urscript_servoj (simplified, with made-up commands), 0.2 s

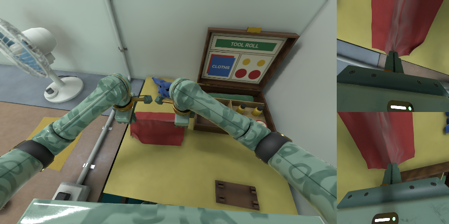R joints 52 12 -60 102 91 -139 32, 448 -33 847, 14 -1 -99, 99 -4 14, 2. L joints 42 30 -44 113 94 -137 11, 452 170 847, 13 -1 -99, -99 4 -13, 2. Torso joints 304. Base. Head 3 54. Camera 152 4 1329, 58 3 -81, 5 -100 0
right: servoj([0.9156, 0.2052, -1.0485, 1.7746, 1.5901, -2.4276, 0.5550])
right: rq_move(251)
left: servoj([0.7375, 0.5257, -0.7631, 1.9690, 1.6422, -2.3936, 0.1998])
left: rq_move(251)
set_torso([0.304])
set_base([0.000, 0.000, 0.0000])
set_head([0.0509, 0.9491])

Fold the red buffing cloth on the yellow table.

right: servoj([0.9610, 0.2150, -1.0706, 1.8277, 1.6381, -2.4775, 0.6378])
right: rq_move(255)
left: servoj([0.7526, 0.5357, -0.7488, 2.0252, 1.6566, -2.4218, 0.2388])
left: rq_move(255)
set_base([0.000, 0.000, -0.0001])
set_head([0.0533, 0.9487])
